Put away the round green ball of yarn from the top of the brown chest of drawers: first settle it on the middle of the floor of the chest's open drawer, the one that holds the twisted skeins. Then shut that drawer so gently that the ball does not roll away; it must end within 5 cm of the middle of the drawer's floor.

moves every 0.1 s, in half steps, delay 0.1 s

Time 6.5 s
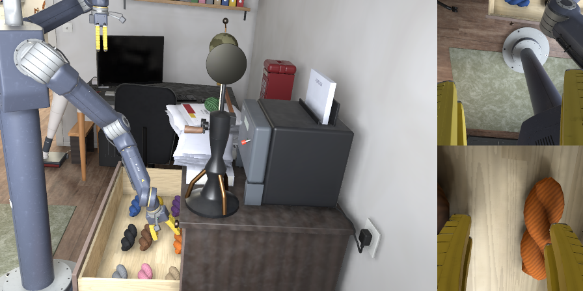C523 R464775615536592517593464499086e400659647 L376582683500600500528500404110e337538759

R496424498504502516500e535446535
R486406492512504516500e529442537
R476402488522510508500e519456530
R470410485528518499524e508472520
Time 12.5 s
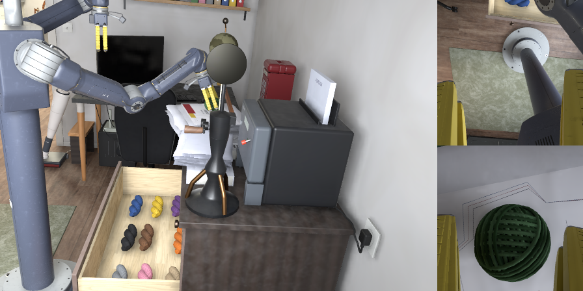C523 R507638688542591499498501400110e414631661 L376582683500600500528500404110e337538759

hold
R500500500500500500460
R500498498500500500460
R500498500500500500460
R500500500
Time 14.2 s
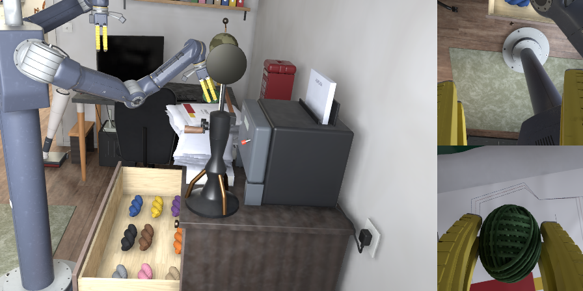C523 R504628688542591500498501400067e414626665 L376582683500600500528500404110e337538759

hold
R494500476498506496500
R487502450496510492500
R479504424494514488500
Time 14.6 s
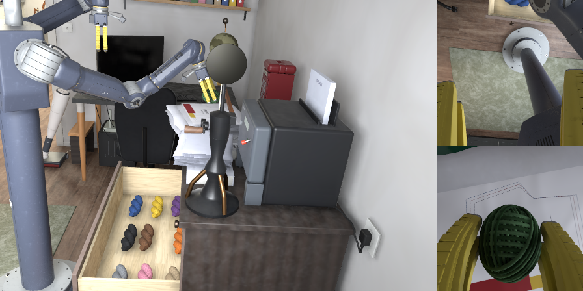C523 R503628684544590498495500400067e413627665 L376582683500600500528500404110e337538759

R472500407490516484500
R464498399488516482500
R460496397484514484500
R454492397482510486500e472554479
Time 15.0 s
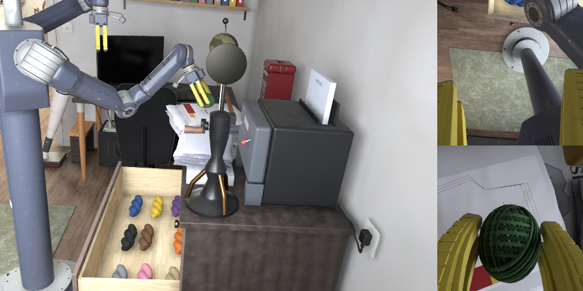C523 R498628667553584488485496401067e405638663 L376582683500600500528500404110e337538759

R450488401480508486500e477554470
R444484403476506488500e470544481
R440482407474504491500e466536489
R436480409472504493500e472538481
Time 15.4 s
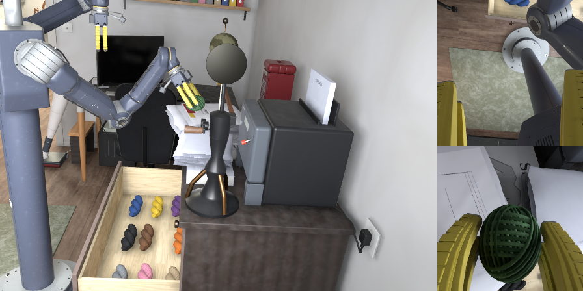C523 R487625645561575474479483404067e399649659 L376582683500600500528500404110e337538759

R432480411470502495500e479542468
R428492415472500499500e477546464
R428508419474500501500e471554457
R431532427478500502500e461562445
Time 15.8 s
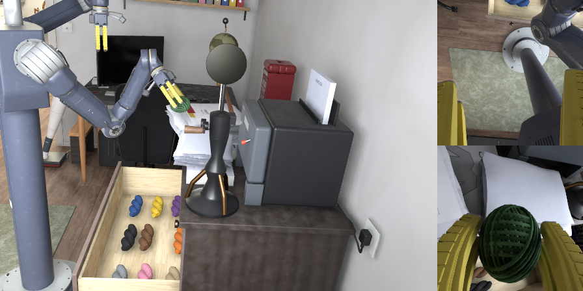C523 R470622623564565458478464410067e393659653 L376582683500600500528500404110e337538759

R433556437486500506500e453568433
R439576451492498508500e450572419
R451590465498498510500e444568415
R460602479504498512500e444560413
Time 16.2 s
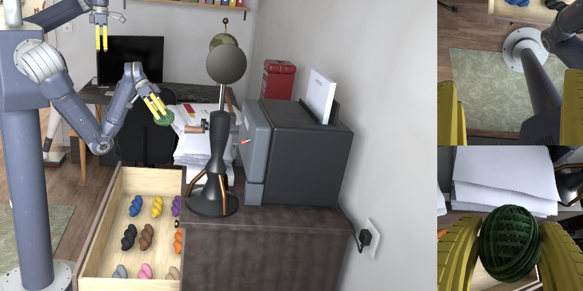C523 R458633612563562453480455413067e383674637 L376582683500600500528500404110e337538759

R466608489508498514500
R474608493512498516500e437538433
R478610494512498516500e429528453
R484610496512496516500e437524451
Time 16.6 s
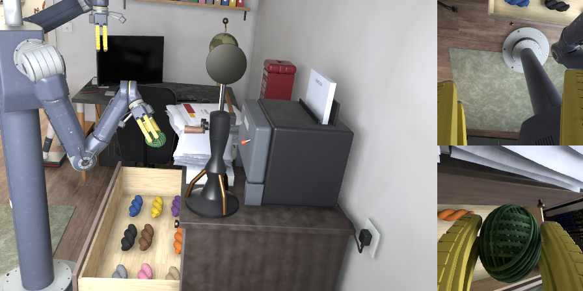C523 R450659609556572459486459410067e370686618 L376582683500600500528500404110e337538759

R490610496514496518500e451520443
R498610496516496518500e473518431
R506608498514494520500e483514434
R516608498516492522500e503510434
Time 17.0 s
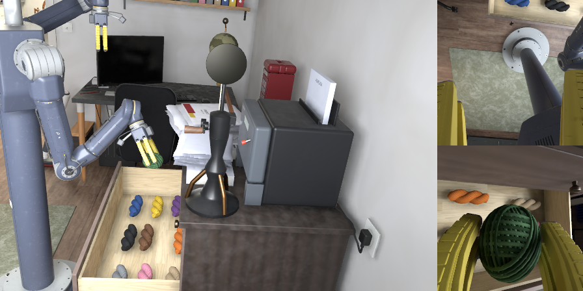C523 R448683608548582468494467406067e359690605 L376582683500600500528500404110e337538759

R526606497516490522500e521508426
R536604497516488522500
R540600499518488522500
R538600501518488518500
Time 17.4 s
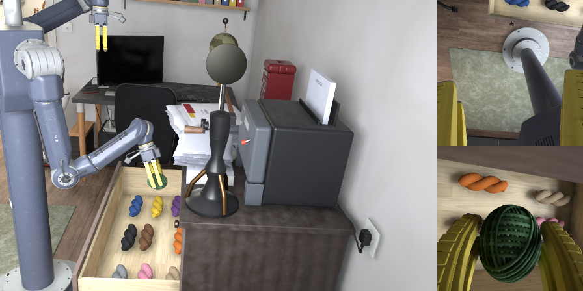C523 R453704607536591479504476403067e362692590 L376582683500600500528500404110e337538759

R534602505518490512500e504500506
R526604511516490506500e492500516
R520604516514490500500e481500530
R512604520514494494500e463498563
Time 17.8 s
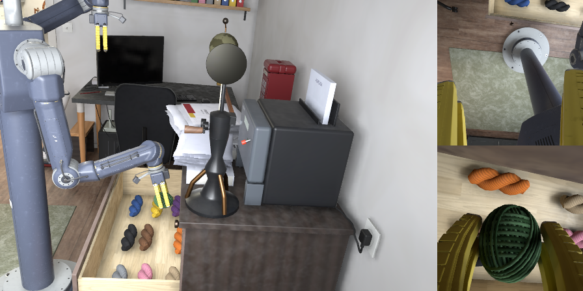C523 R461730609527596495514491401067e364692590 L376582683500600500528500404110e337538759

R504604524512496488500
R498600524508496488500
R498592516506498488500
R500584514504498490500e490498514
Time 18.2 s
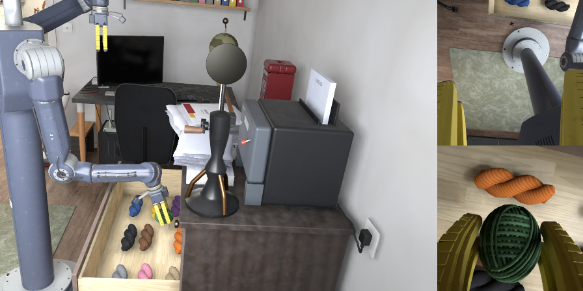C523 R462751612532595503516497401067e357691601 L376582683500600500528500404110e337538758

R500580512502498492500e500496518
R504572506e510496520
R504564506502500496500e517494526
R502550502e517492532
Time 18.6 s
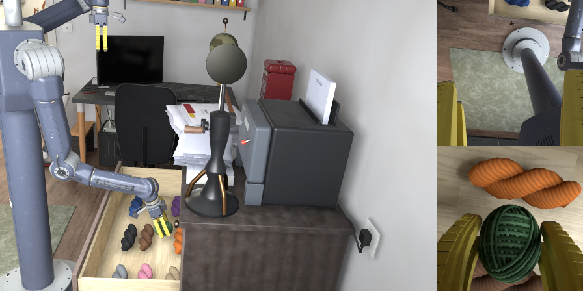C523 R462771615536593505516499401067e358691604 L376582683500600500528500404110e337538759

R500538502
R500530502
R502526500
R502514500
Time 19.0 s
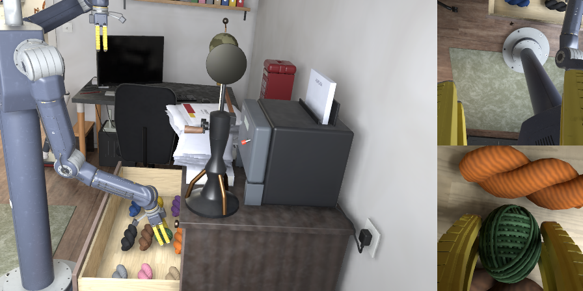C523 R462779615537593506516500401067e361690608 L376582683500600500528500404110e337538759

R500504500
hold
hold
R498502500500500502530
hold
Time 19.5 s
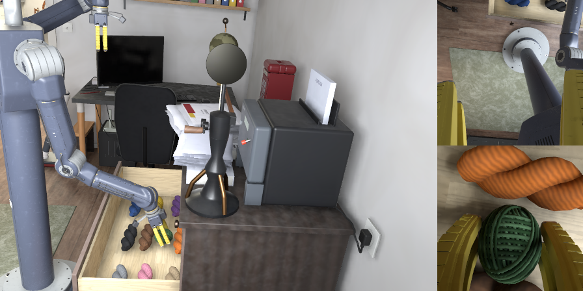C523 R462780615537593506516499401067e362689608 L376582683500600500528500404110e337538759

hold
hold
hold
hold
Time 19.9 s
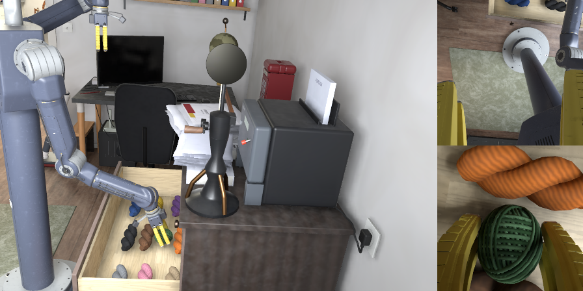C523 R462780615537593506516500401073e362689608 L376582683500600500528500404110e337538759

hold
hold
R500488500
R498466500500500504500
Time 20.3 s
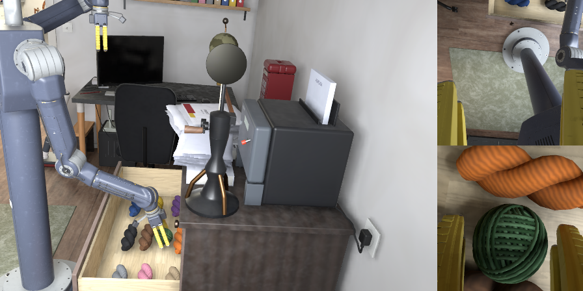C523 R462780615537593506516500401098e362689608 L376582683500600500528500404110e337538759

R494438500498498512500
R490412498498498518500e492502494
R472406491500498520500e486504482
R446414477502498522500e473508471
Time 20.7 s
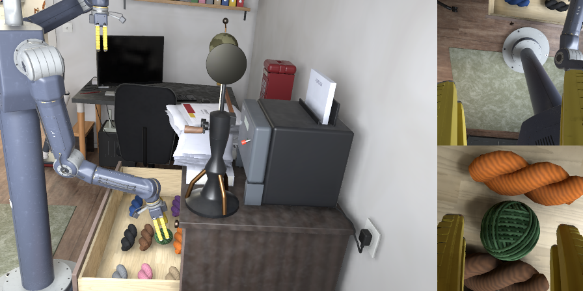C523 R461770615531595505517500401098e359690609 L376582683500600500528500404110e337538759

R425428469504496522460e463510459
R417436466504496522460e457510447
R413444464504496520460e457508441
R409446464502496520460e455506435
